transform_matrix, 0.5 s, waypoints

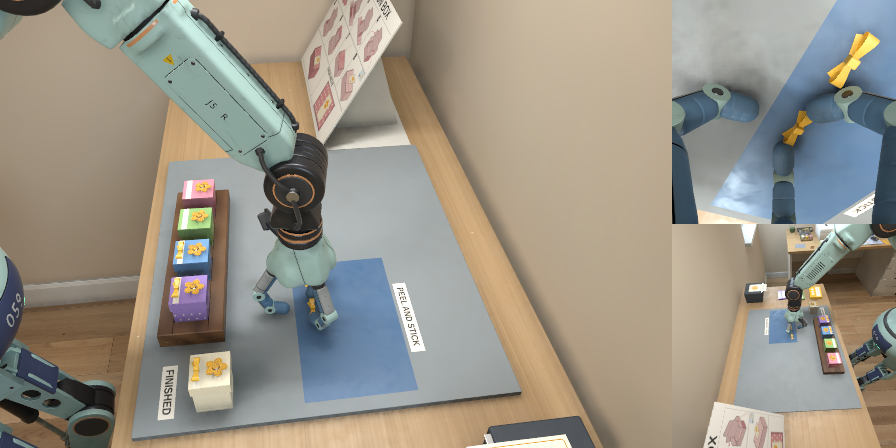R 513 -115 10, 1 0 -100, 100 -7 1, 39, tips 0 -28 133, 23 13 133, -24 13 133. Base. Camera 442 -677 673, 15 74 -66, 98 -20 1
matrix: 0.072 0.997 0.007 0.513 0.997 -0.072 0.000 -0.115 0.001 0.007 -1.000 0.010; gripper: 0.039; thumb: 0.000 -0.028 0.133; index: 0.023 0.013 0.133; middle: -0.024 0.013 0.133
base: 0.000 0.000 0.000

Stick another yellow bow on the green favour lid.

gripper: 0.034; thumb: 0.000 -0.025 0.132; index: 0.021 0.012 0.132; middle: -0.022 0.012 0.132
